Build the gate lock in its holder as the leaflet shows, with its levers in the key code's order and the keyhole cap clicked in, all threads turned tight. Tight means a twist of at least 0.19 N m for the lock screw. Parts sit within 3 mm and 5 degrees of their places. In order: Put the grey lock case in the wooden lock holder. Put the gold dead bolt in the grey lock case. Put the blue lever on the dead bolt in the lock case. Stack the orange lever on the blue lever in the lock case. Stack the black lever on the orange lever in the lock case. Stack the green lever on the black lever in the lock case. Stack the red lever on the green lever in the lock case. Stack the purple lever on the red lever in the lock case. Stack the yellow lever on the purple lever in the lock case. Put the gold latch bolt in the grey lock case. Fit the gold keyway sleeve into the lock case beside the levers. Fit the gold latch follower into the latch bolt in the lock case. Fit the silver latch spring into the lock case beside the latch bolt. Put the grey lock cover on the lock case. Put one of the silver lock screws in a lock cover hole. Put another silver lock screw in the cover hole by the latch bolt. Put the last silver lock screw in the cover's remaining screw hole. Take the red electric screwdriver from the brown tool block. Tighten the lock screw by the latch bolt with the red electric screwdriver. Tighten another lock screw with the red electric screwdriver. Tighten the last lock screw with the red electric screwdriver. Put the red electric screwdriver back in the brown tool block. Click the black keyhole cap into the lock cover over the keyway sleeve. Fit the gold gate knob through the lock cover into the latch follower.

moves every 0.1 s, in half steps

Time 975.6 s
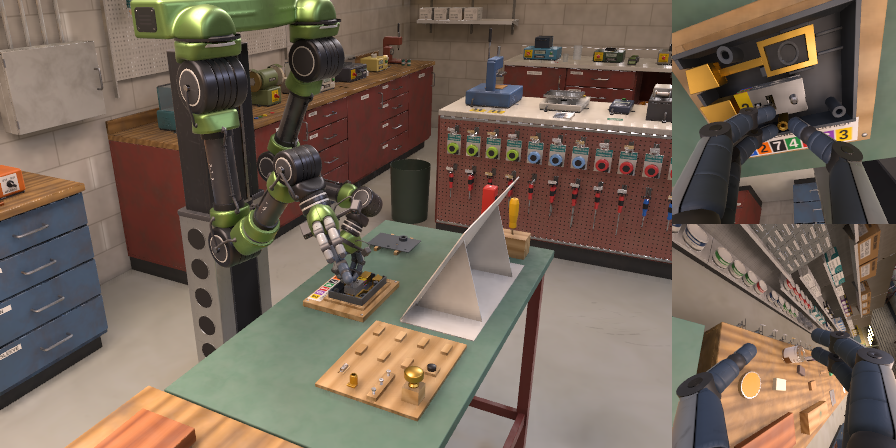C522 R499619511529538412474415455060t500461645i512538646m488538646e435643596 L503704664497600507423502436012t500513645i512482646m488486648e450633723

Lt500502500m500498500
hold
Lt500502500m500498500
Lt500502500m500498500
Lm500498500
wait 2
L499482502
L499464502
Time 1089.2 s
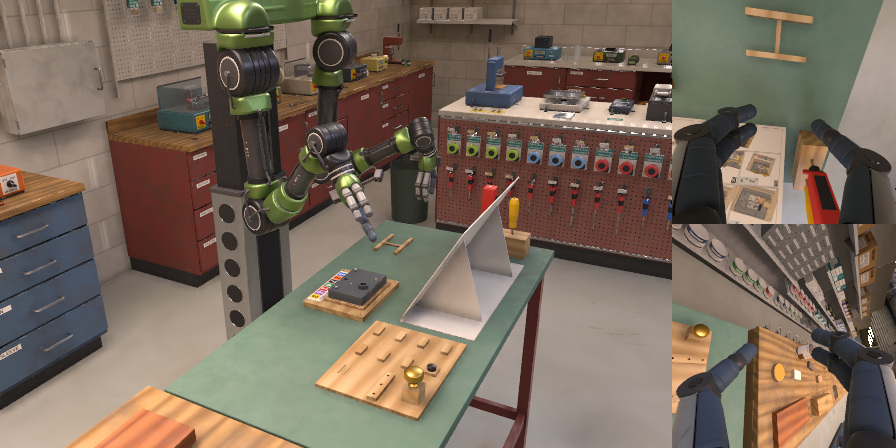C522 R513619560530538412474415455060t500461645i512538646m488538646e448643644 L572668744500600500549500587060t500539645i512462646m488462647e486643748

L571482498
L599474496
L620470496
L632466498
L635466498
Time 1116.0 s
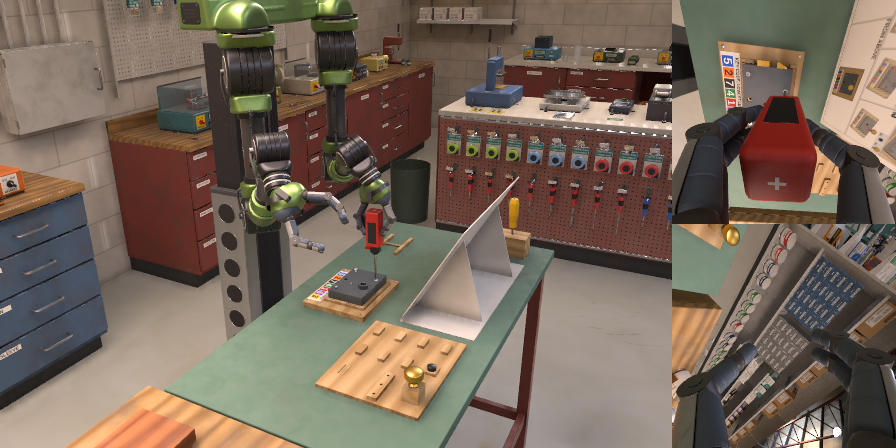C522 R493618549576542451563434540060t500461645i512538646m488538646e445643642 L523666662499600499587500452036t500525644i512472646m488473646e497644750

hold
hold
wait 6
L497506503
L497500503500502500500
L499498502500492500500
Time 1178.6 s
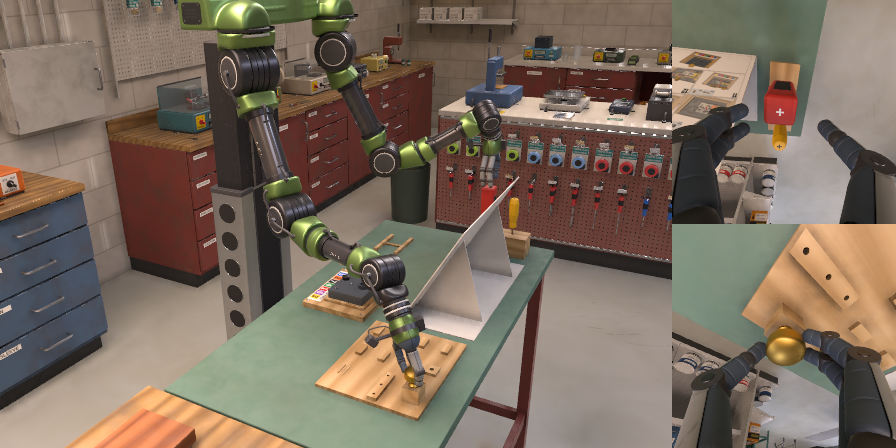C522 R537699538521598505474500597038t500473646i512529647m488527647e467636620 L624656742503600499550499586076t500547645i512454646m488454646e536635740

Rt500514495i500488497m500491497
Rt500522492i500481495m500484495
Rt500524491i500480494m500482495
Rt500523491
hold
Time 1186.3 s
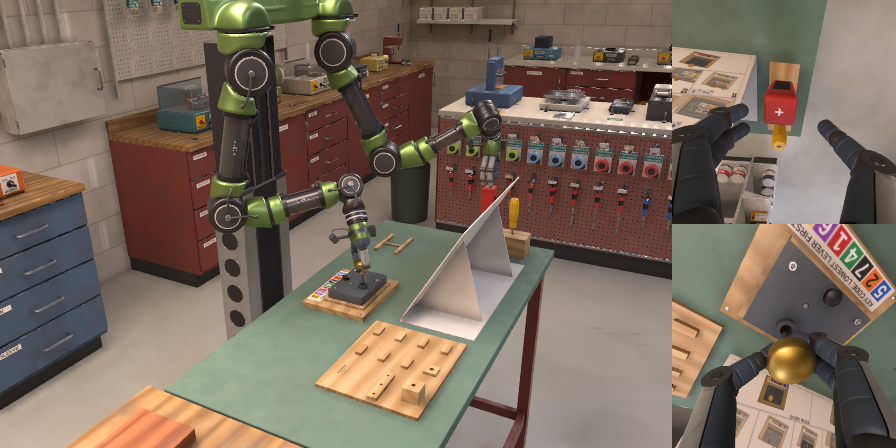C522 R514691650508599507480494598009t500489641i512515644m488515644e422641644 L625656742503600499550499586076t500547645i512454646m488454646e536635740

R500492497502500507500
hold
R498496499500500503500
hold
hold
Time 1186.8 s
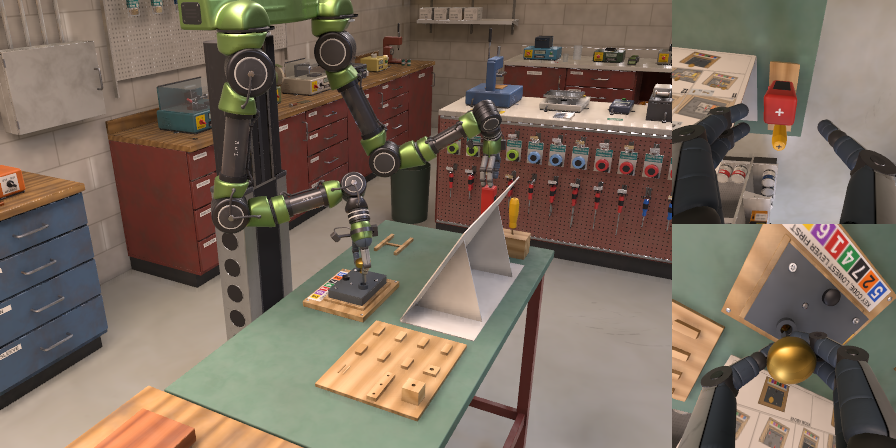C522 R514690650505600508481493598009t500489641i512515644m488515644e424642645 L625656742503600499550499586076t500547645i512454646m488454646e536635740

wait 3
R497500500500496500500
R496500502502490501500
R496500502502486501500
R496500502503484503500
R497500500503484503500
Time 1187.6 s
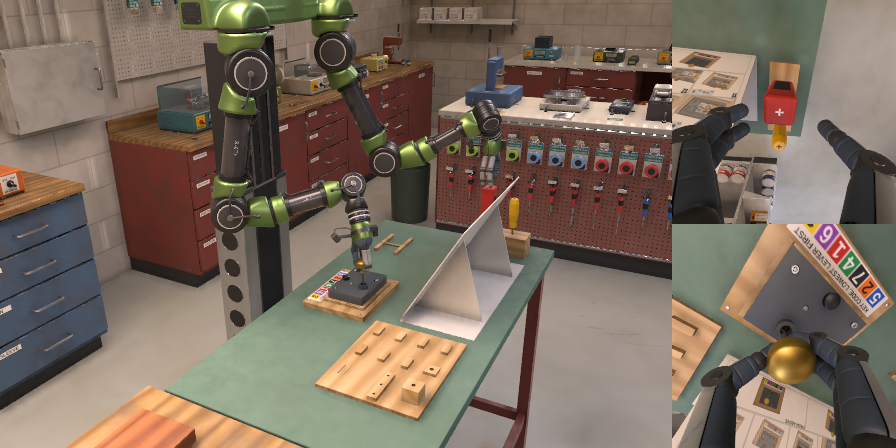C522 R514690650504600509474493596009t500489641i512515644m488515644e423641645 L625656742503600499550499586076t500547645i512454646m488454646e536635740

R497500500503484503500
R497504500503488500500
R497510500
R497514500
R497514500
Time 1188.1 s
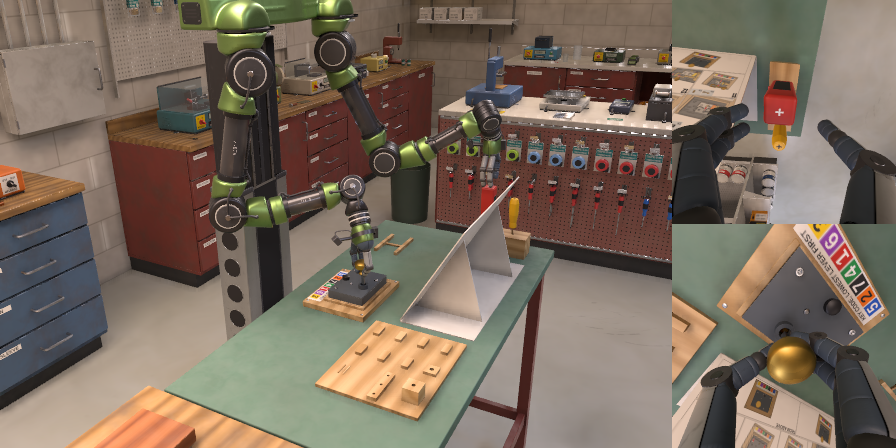C522 R514692650502599511467491594009t500489641i512515644m488515644e422641645 L625656742503600499550499586076t500547645i512454646m488454646e536635740

hold
hold
hold
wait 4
R499500502
R499502502
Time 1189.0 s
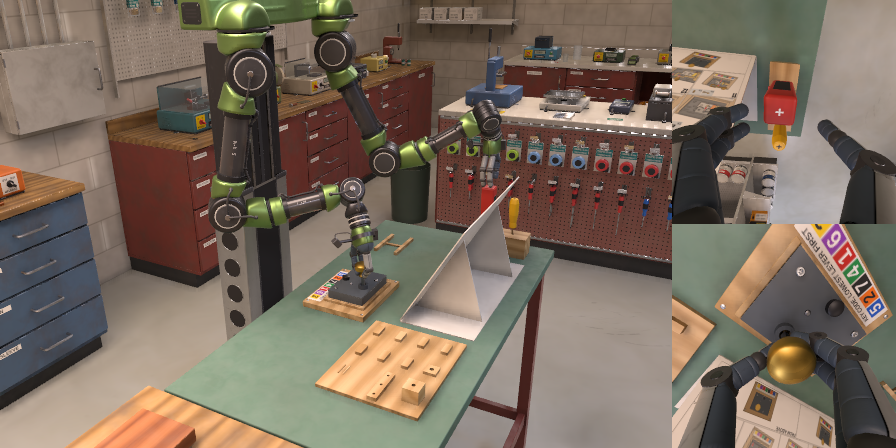C522 R514693650502599511467491594009t500489641i512515644m488515644e422641645 L625656742503600499550499586076t500547645i512454646m488454646e536635740

R499504502
hold
R498504499
R498506499
R497506500
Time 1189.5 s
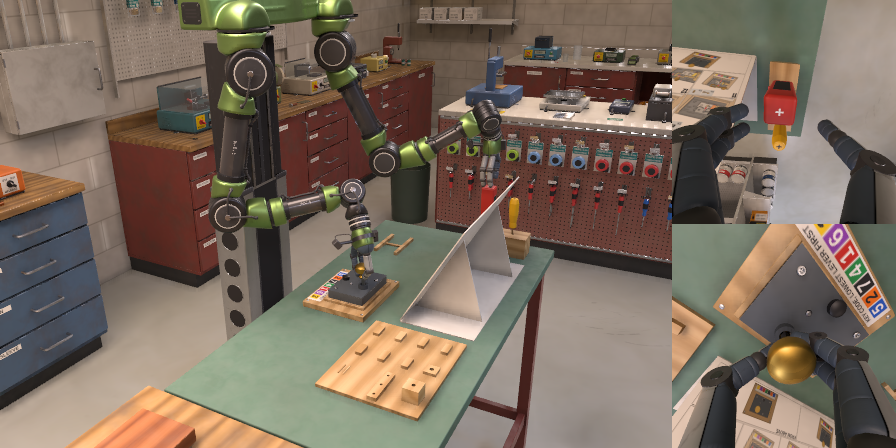C522 R514695650502599511467491594009t500489641i512515644m488515644e422641645 L625656742503600499550499586076t500547645i512454646m488454646e536635740

R499506502
R499506502
R497506500
R497506500
R497504500
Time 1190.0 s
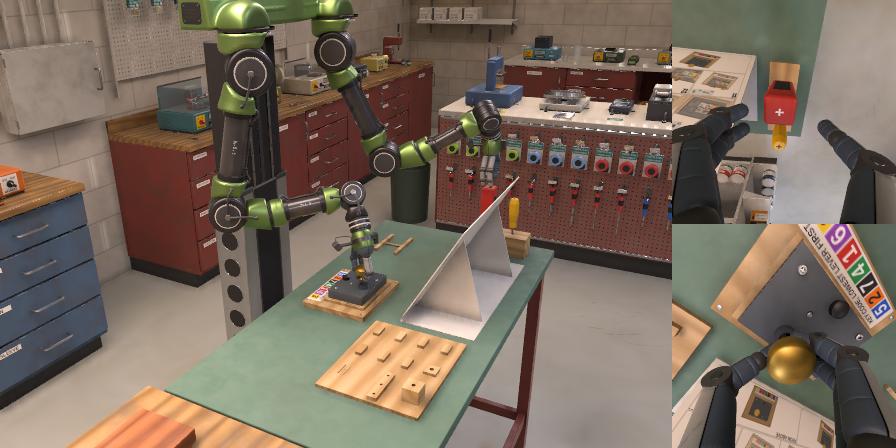C522 R514696650502599511467491594009t500489641i512515644m488515644e422641645 L625656742503600499550499586076t500547645i512454646m488454646e536635740

hold
hold
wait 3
R497502500
R497504500
R497508500
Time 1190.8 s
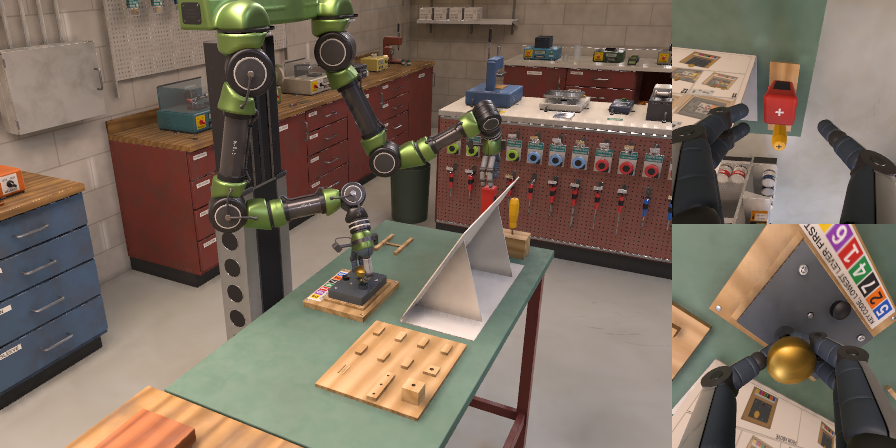C522 R514697650502599511467491594009t500489641i512515644m488515644e422641645 L625656742503600499550499586076t500547645i512454646m488454646e536635740

R498510499
R498510499
R498510499t500511496m500489496
R497508500
R497506500
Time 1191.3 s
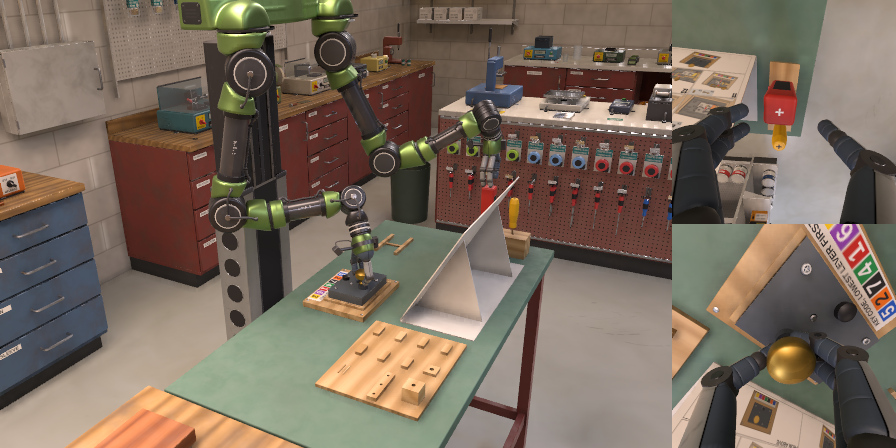C522 R514699650502599511467491594009t500489642i512515644m488515644e422641645 L625656742503600499550499586076t500547645i512454646m488454646e536635740

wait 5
R497500500
hold
hold
R497502500t500506498i500493498m500494498
Rt500501500i500499500m500499500
Rt500499500i500501500m500501500
Rt500498500i500503500m500503500
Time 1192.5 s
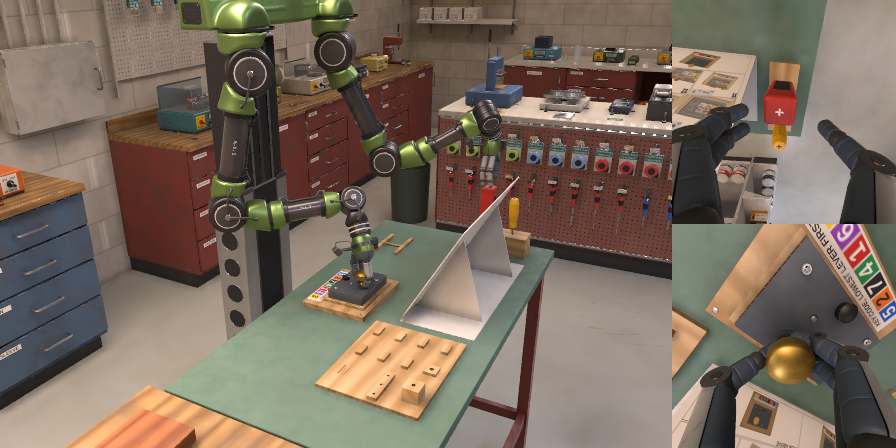C522 R514700650502599511467491594012t500487643i512515644m488516644e422641645 L625656742503600499550499586076t500547645i512454646m488454646e536635740

Rt500497499i500505500m500504500
Rt500490501i500511502m500510501
Rt500477502i500524503m500522502
Rt500477503i500529503m500524502
Rt500484502i500516501m500513501
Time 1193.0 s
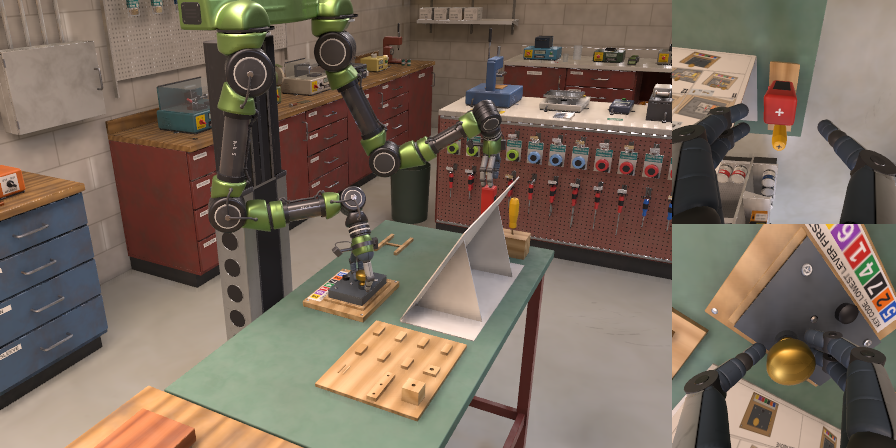C522 R514700650502599511467491594051t500467645i512535646m488535646e422641645 L624656742503600499550499586076t500547645i512454646m488454646e536635740

Ri500504500
Rm500499500
hold
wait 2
R500482500
R500464500
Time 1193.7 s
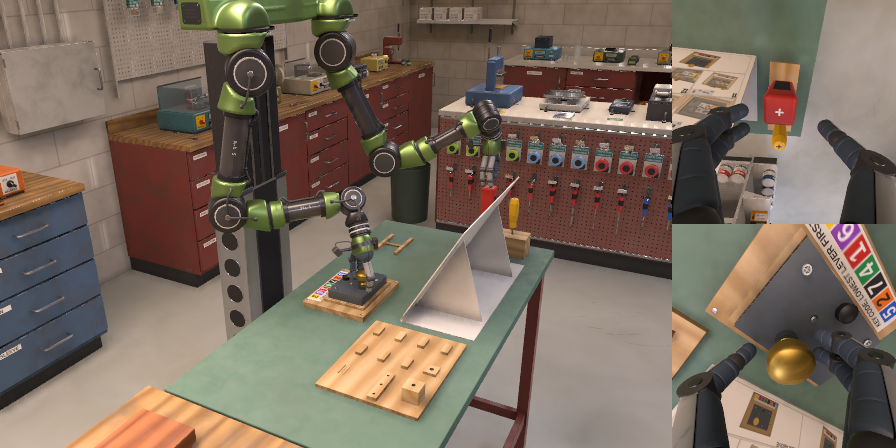C522 R514700650502599511467491594062t500460645i512540646m488539646e422641645 L625656742503600499550499586076t500547645i512454646m488454646e536635740

R498446499
R497436500
R493432502
R490430505
R478422513
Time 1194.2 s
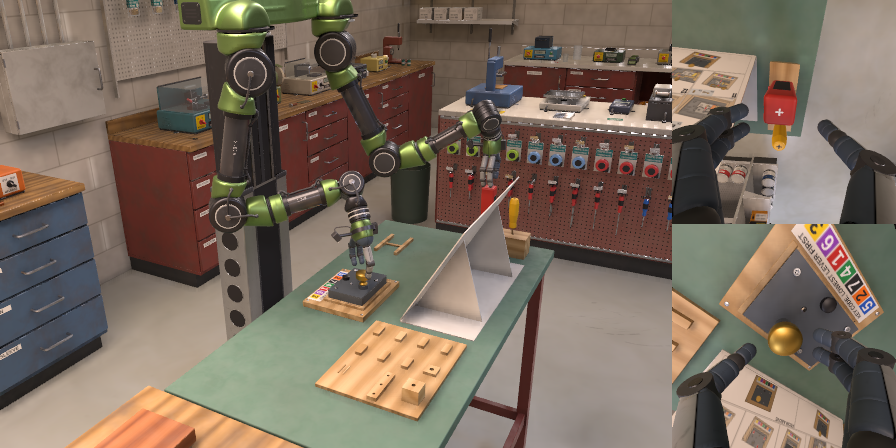C522 R514687650503599511467491594062t500460645i512539646m488539646e422641645 L625656742503600499550499586076t500547645i512454646m488454646e536635740

R464414519
R453408526
R449408527
R455422524
R464440519
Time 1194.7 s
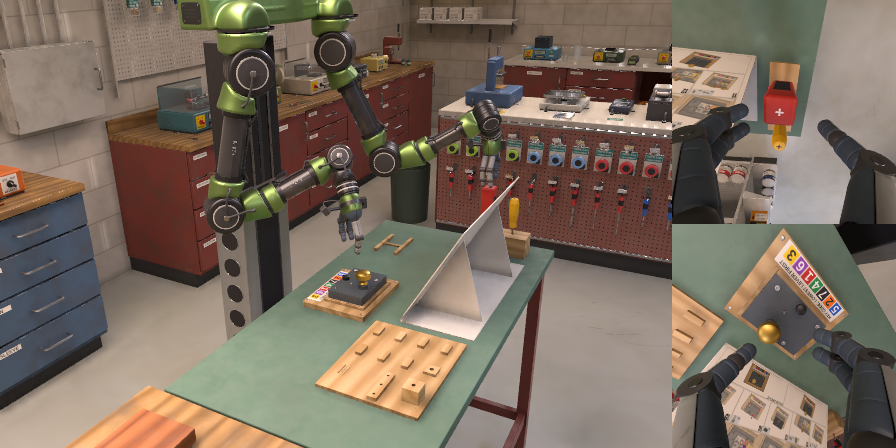C522 R506670655503599510467491594062t500460645i512539646m488539646e420641642 L624656742503600499550499586076t500547645i512454646m488454646e536635740

R478462513
hold
hold
hold
hold
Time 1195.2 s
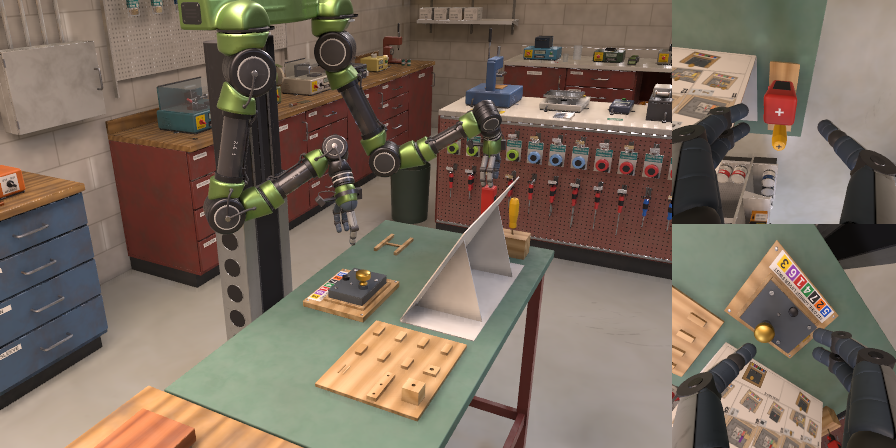C522 R504665657502599511467491594062t500460645i512539646m488539646e421641642 L625656742503600499550499586076t500547645i512454646m488454646e536635740

hold
hold
hold
hold
hold
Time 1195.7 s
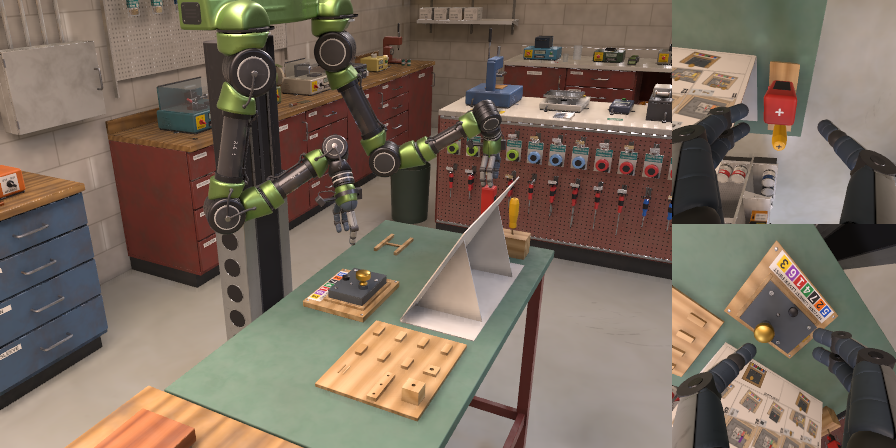C522 R503665657502599511467491594062t500460645i512539646m488539646e421641642 L625656742503600499550499586076t500547645i512454646m488454646e536635740

hold
hold
hold
hold
hold
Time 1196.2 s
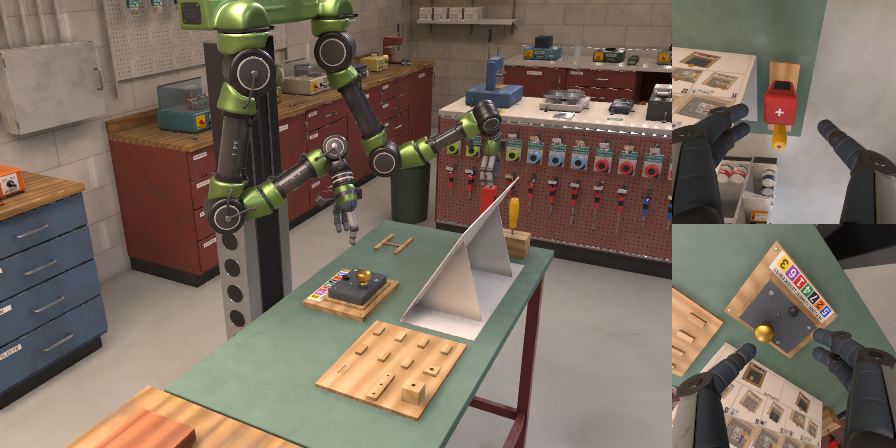C522 R504665657502599511467491594062t500460645i512539646m488539646e421641642 L625656742503600499550499586076t500547645i512454646m488454646e536635740

done
